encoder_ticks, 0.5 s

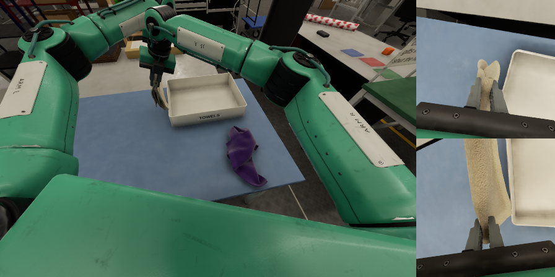R joints 94 -15 -81 59 -85 76 -129, 575 306 219, 0 41 -91, 39 -84 -37, 11. L joints 99 31 -93 58 78 -110 45, 741 373 219, -10 35 -93, 36 -86 -37, 15. Torso joints 562. Base. Head 10 55. Camera 128 15 542, 56 10 -82, 17 -98 0
3120,1876,1132,2718,1085,2912,577,11,3175,2406,994,2703,2940,799,2556,15,562,0,0,2048,2162,2673

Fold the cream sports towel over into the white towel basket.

3119,1877,1132,2719,1085,2911,576,6,3176,2405,993,2705,2939,798,2557,8,562,0,0,2048,2162,2673
